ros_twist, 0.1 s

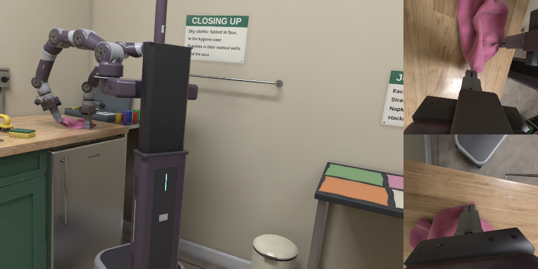R 386 173 924, 0 0 -100, -75 66 0, 2. L 431 315 957, -17 -41 -90, -82 -45 36, 2. Base. Camera -1436 775 1270, 78 -60 -18, -60 -80 9

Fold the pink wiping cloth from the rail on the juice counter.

right_twist: {linear: {x: 0.006, y: -0.030, z: 0.079}, angular: {x: 0.00, y: 0.00, z: 0.35}}
right_gripper: {position: 0.000}
left_twist: {linear: {x: -0.013, y: -0.019, z: 0.050}, angular: {x: 0.26, y: -0.05, z: 0.17}}
left_gripper: {position: 0.000}
cmd_vel: {linear: {x: 0.000, y: 0.000}, angular: {z: 0.00}}
